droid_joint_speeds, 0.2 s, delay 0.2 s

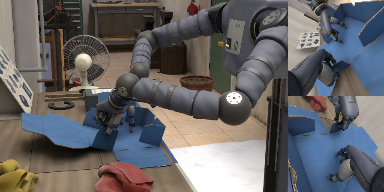R joints 68 34 -95 105 38 -51 52, 510 -35 837, 1 1 -100, 82 57 1, 47, tips 14 3 125, 15 87 126, 6 44 72, -10 41 64, -21 40 58. L joints 47 32 -49 86 74 -62 -65, 597 107 877, 37 -2 -93, 2 100 -1, 0, tips 18 -37 107, 19 -50 108, 6 -47 68, -10 -41 57, -21 -40 52. Torso joints 709. Base. Camera 818 1547 1372, -23 -94 -24, -97 24 0

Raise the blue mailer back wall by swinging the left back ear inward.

[0.00, -0.01, 0.00, -0.02, 0.01, 0.01, -0.01, 0.49, 0.000, 0.000, 0.000, 0.000, 0.000, 0.000, 0.000, 0.000, 0.000, 0.000, 0.000, 0.000, 0.000, 0.000, 0.000, -0.52, 0.27, 0.01, 0.57, -0.68, 0.68, 0.07, 1.00, 0.000, 0.000, 0.000, 0.000, 0.003, -0.006, 0.000, -0.002, -0.006, 0.000, -0.005, -0.005, -0.002, -0.006, -0.006, 0.000, 0.000, 0.000, 0.00]
